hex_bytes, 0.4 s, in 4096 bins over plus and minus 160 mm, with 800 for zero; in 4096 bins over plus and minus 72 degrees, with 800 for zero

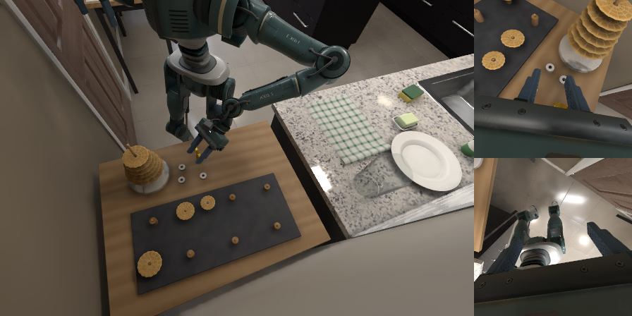R -408 394 704, 0 100 0, -88 0 47, 110. L -101 642 355, -59 64 -49, -63 1 78, 42. Base. Camera 758, 6 88 48, 100 -7 0

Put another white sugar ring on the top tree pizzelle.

8008008008008008000008008008008008008009E68AC9B77FE
